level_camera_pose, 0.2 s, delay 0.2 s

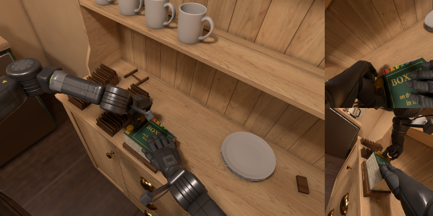R 12 661 310, -9 96 26, -34 -27 90, 29, tips 56 104 74, 27 143 97, 4 153 102, -18 145 98, -40 123 85. L -55 616 474, 0 100 0, -49 0 -87, 19, tips 17 -23 106, 17 -71 108, 7 -43 74, -10 -40 66, -22 -39 60. Base. Camera 726, 2 76 65, 100 -3 0
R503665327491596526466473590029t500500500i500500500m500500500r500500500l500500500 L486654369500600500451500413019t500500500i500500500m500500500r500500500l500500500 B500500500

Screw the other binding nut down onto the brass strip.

R503668327492598519466479592015i500498502m500476520r500501500 L486652369499600500452500412019t500501500m500500499
